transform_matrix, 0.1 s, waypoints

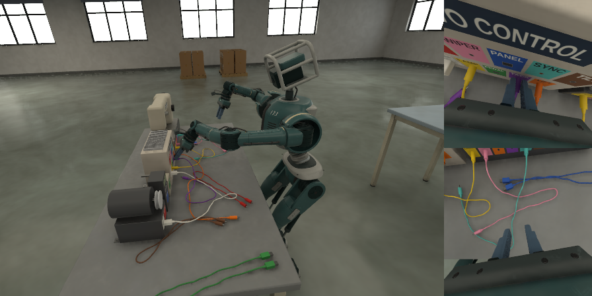R 355 -370 173, 37 7 -93, 17 -99 0, 29. L 627 -37 68, 62 3 -79, 4 -100 -1, 12. Base. Camera 481 1107 672, -9 -89 -45, -99 11 -3
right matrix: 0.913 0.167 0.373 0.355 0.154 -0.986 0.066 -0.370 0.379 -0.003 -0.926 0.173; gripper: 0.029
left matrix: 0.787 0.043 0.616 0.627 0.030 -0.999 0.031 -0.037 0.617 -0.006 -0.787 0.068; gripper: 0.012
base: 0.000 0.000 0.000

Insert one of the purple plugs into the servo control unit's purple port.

right matrix: 0.911 0.167 0.376 0.356 0.155 -0.986 0.063 -0.371 0.381 0.001 -0.924 0.172
left matrix: 0.782 0.051 0.622 0.642 0.040 -0.999 0.032 -0.036 0.622 0.000 -0.783 0.067; gripper: 0.000
